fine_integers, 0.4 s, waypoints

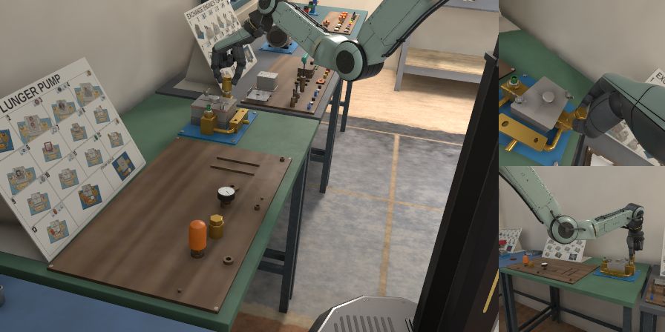R 555 -448 918, 0 1 -100, 96 -27 0, 13, tips 20 33 148, 21 77 150, 8 54 76, -13 51 67. Base. Camera 496 1088 1458, -1 -88 -48, -100 -1 6
55519,-44777,91797,-24931,-18926,-124,1312,1973,3312,14832,2065,7661,14972,846,5406,7594,-1341,5093,6738,0,0,0

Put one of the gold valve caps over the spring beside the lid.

55577,-44659,91501,-24948,-18930,-117,0,2141,4866,14438,2242,6298,14548,845,5421,7607,-1339,5097,6731,0,0,0
